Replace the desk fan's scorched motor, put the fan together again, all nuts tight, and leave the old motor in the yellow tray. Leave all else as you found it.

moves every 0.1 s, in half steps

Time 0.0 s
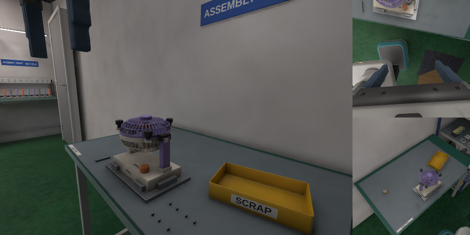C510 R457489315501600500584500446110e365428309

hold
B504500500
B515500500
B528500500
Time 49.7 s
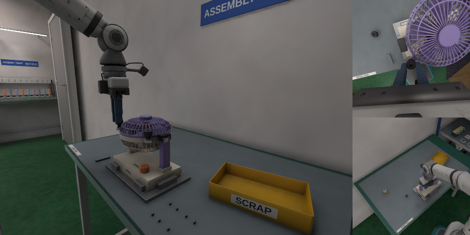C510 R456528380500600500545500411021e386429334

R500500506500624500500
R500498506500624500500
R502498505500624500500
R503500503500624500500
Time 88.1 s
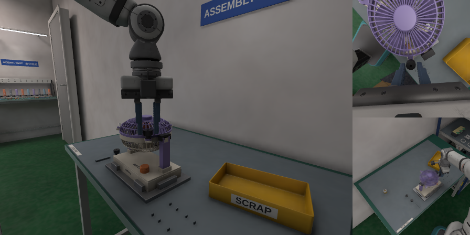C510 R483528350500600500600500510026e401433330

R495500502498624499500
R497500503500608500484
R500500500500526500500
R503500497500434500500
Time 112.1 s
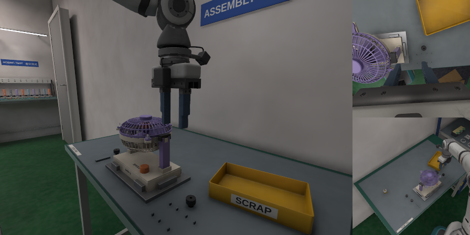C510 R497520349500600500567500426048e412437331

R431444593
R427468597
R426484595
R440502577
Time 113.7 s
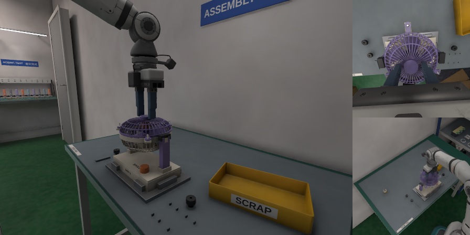C510 R479523374500600500567500426048e400433337

R500504500
hold
hold
hold
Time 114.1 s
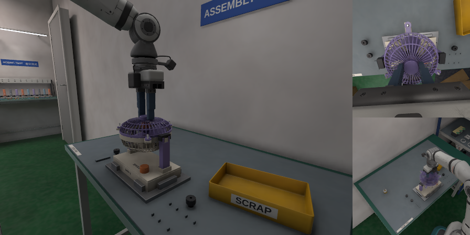C510 R479523374500600500567500426035e400433337

hold
hold
R500498500500500500494
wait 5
R500476500
R500450500
R498434499
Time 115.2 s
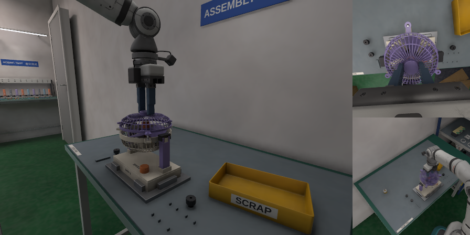C510 R479518374500600500567500426035e399433336

R497436503
R484448522
R467464547
R443482580
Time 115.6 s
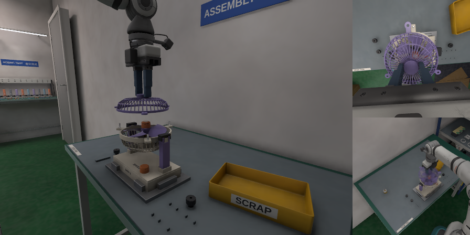C510 R475507378500600500567500426035e395432336

R425494603
R416504614
R415512616
R417522615
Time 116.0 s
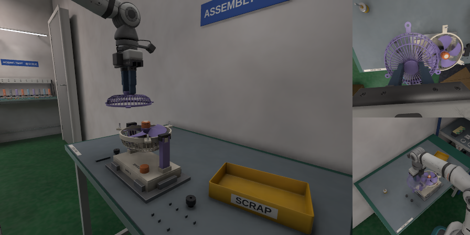C510 R459508401500600499567500426035e391431341

R418530613
R420544610
R423558607
R430578596
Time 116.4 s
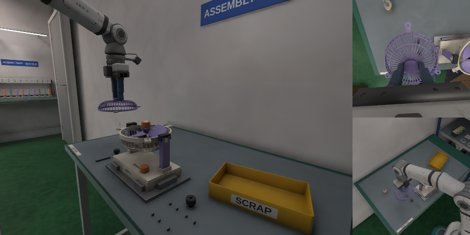C510 R442516424500600499567500426035e390434352

R439598583
R455618561
R469628543501498498500
R483624521
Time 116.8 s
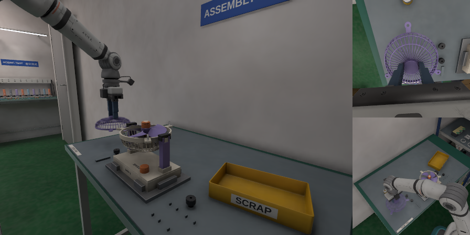C510 R432539438500600499567499426035e393440365

R492608508
R498574499502500501500
R501542498
R501516498
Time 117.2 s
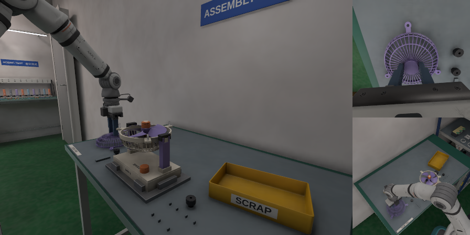C510 R431556439500600500568500426035e396444372

R500506500
hold
hold
R500500500500500500513
hold
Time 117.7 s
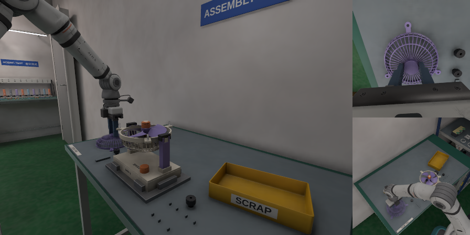C510 R431557439500600500568500426035e396444372

hold
hold
hold
hold
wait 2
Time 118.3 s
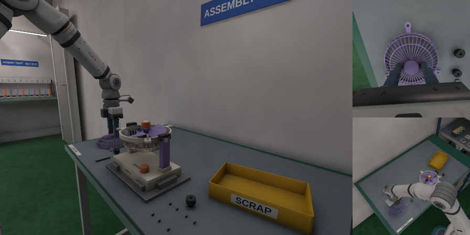C510 R431557439500600500568500426048e396444372

R500474500500504500500
R501444498500514500500
R505414493500548500500
R512398486500582500485
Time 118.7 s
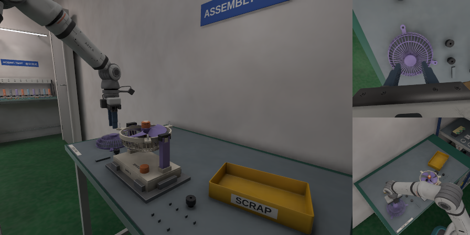C510 R432544438500600500549500413048e394441368

R523396471500598500500
R532402455498602499500
R544416440498604499500
R553430431500604500500
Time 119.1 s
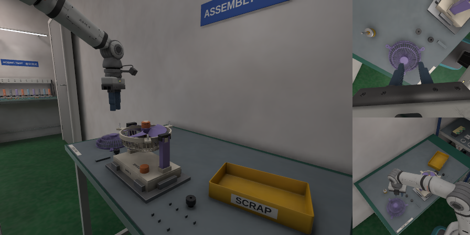C510 R439524427500600500477500403033e391436357

R559446421500602500500
R561458415498602499500
R563468411498602499500
R565476410498604499500
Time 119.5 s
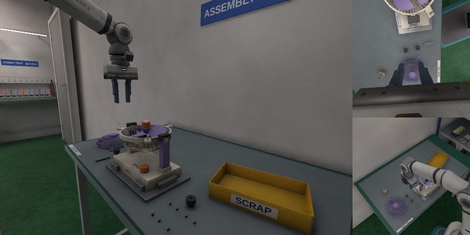C510 R452516410500600500417500444033e391433346

R566484408498604499500
R566490408499602497500
R566494408499602497500
R566500408500602500500
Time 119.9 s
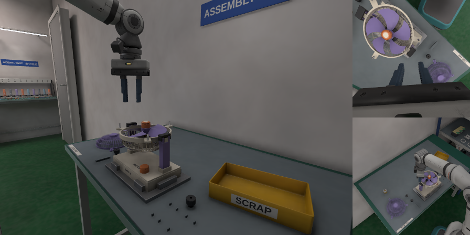C510 R466514390500600500401500516033e393432340

R568510409500602500500
R562522413498600499500
R547536435498584499500
R527542461498562499500
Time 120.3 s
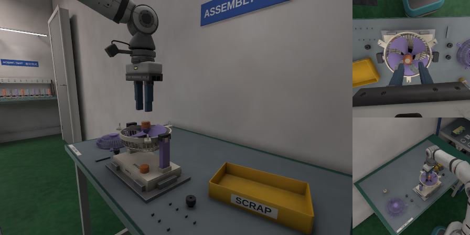C510 R478519375499600501432499573033e398432337

R513528484498534499500
R502510494498512499500
R500502500
hold
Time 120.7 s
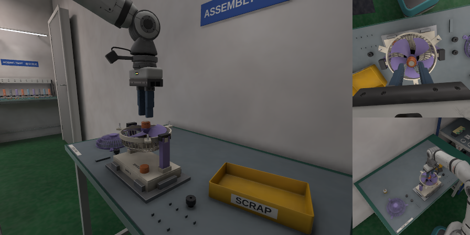C510 R478522373500600500440500580033e400433337

R499502502
R499512502
R497524501
R498532499
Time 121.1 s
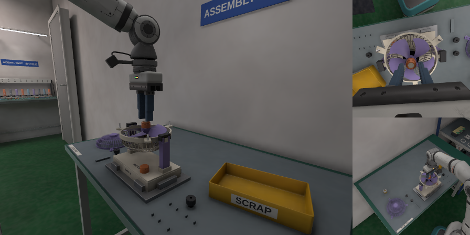C510 R478525374500600500439500579033e400433337

R500530500
R500520500
R500512500501500498484
hold
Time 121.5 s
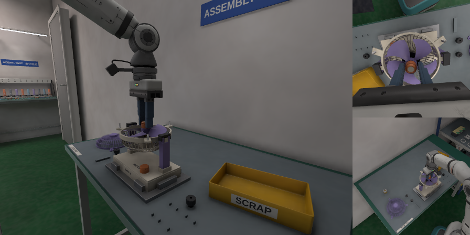C510 R478529374500600500439500579027e402434338

hold
hold
hold
hold
R499500502500452500500
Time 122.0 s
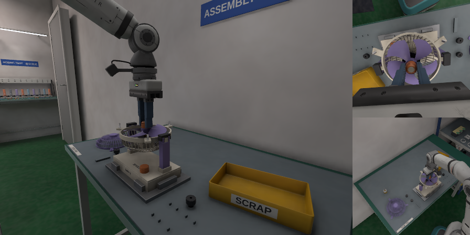C510 R478529373500600500437500578025e402434338

R499498502500402500500
R499498502500378500500
R499500502500376500500
R499500502500376500500
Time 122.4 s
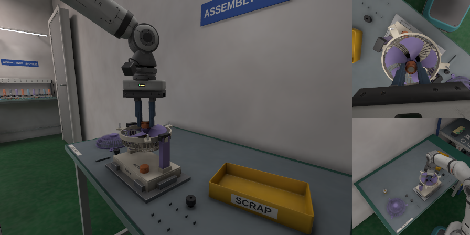C510 R478529373501600500400501504025e402434338

R499498502499376502500
R499498502499376502500
R497498501501376503500
R497500501501376503500
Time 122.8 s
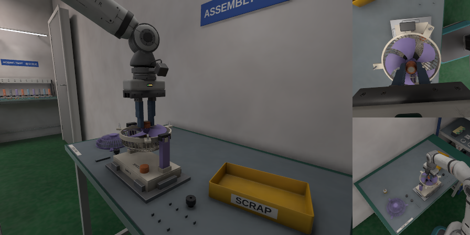C510 R478529374500600500434500425025e402434338

R497498501499376502500
R497498501499376502500
R497500501499376502500
R498498499499376502500
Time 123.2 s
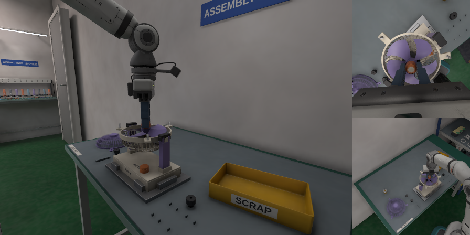C510 R478529374501600500516500401025e401434338

R498498499499376502500
R498498499499376502500
R498498499499376502500
R498498499499378502500
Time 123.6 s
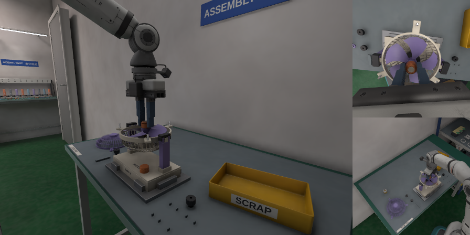C510 R478529374500600500587500451025e402434338

R498500499499378502500
R498500499499378502500
R498498499499376502500
R498498499499376502500
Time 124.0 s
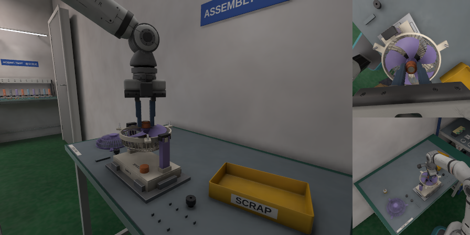C510 R478529374500600500593500537025e402434338

R498498499499378502500
R498498499499378502500
R500500500499378502500
R500500500499378502500
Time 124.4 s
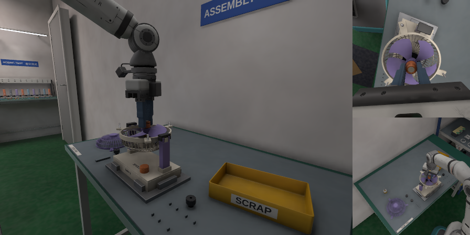C510 R478529374500600500531500595025e401434338

R500498500499394502510
R500500500499474502507
R500500500500564500500
R500500500498612499500
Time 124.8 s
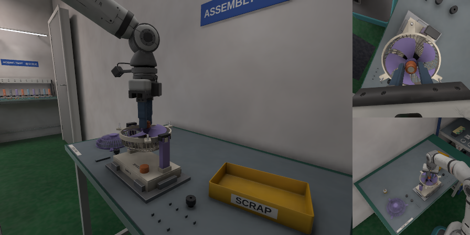C510 R478529374500600500531500595032e402434338

R498498499498622499500
R500500500500624500500
R500500500500624500500
R500500500500622500500
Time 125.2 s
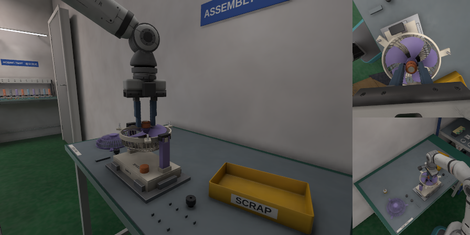C510 R478529374500600500593500536032e402434338

R500500500498622499500
R498500499498622499500
R500500500500622500500
R500500500500622500500
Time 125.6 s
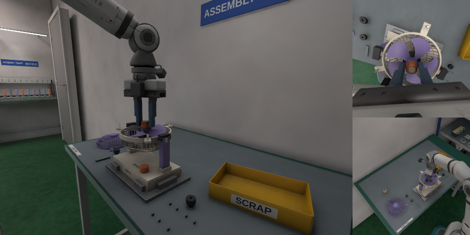C510 R478529374500600500587500450032e402434338

R501498498500624500500
R500498500500624500500
R500500500500622500500
R500500500498622499500
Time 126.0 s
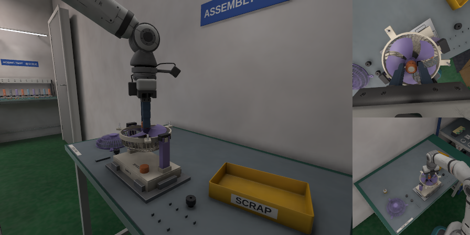C510 R478529374500600500516500401032e402434338

R500500500498622499500
R500500500500622500500
R500500500501622498500
R500500500498622499500
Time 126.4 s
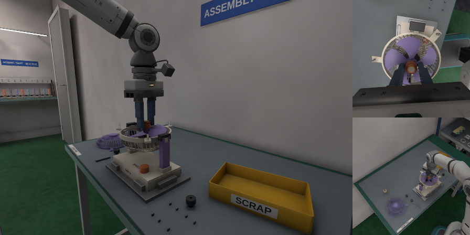C510 R478529374500600500434500425032e402434338

R498498499498622499500
R500500500500624500500
R500500500501624498500
R500500500501622498500
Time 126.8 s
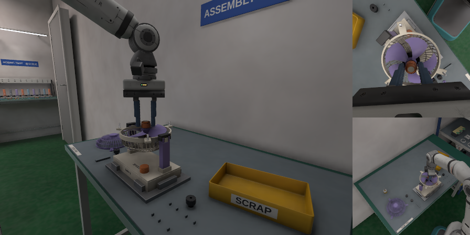C510 R478529374500600500400500504032e402434338

R500500500500622500500
R500498500500622500500
R500500500498606499485
R500500500498524499500
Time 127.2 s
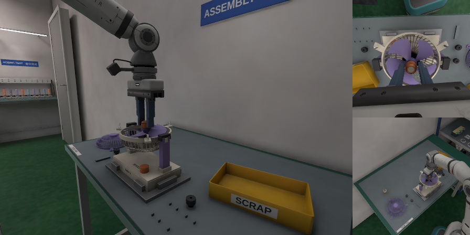C510 R478529374500600500431500572030e402434338

R500500500500434500500
R500500500502388501500
R499498502502378501500
R499500502502378501500
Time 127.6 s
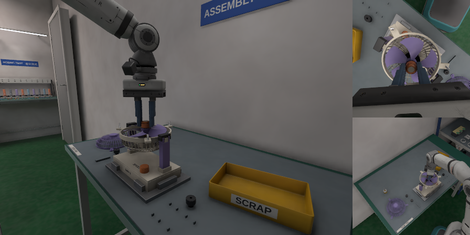C510 R478529374500600500400500503025e402434338

R499500502502376501500
R499500502501376503500
R499500502499378502500
R497498501501378503500
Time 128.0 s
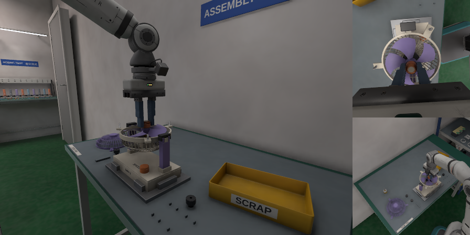C510 R478529374501600500435501424025e401434338

R497500501501378503500
R497500501499378502500
R497500501499378502500
R498500499499376502500
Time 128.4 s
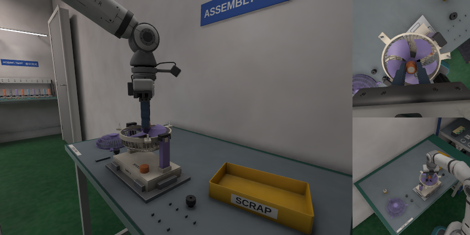C510 R478529374500600500517500401025e401434338

R498500499499376502500
R498500499499378502500
R498498499499378502500
R498500499499378502500
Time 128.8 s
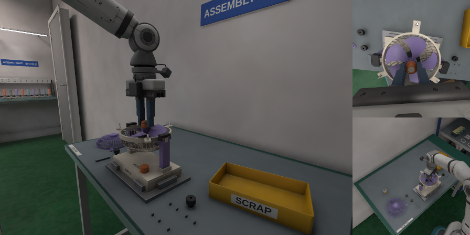C510 R478529374500600500587500451025e402434338

R498500499499378502500
R498500499499378502500
R498500499499376502500
R498500499499376502500
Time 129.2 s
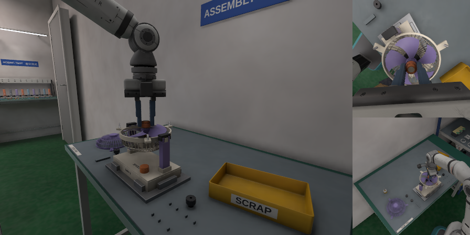C510 R478529374500600500593500537025e402434338

R498500499499378502500
R498500499499378502500
R500500500499378502500
R500500500499378502500
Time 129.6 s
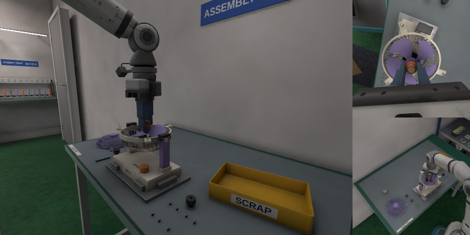C510 R478529374500600500531500595025e401434338

R500500500499386502500
R500500500499426502500
R500500500500470500500
hold
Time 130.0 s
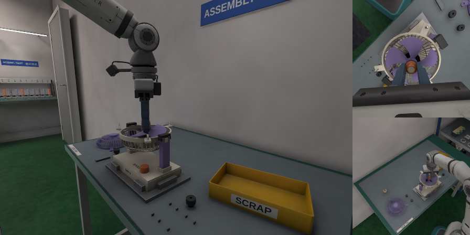C510 R478529374500600500487500599025e401434338

hold
R500500500500550500510
R500500500500598500507
R500500500498620499500
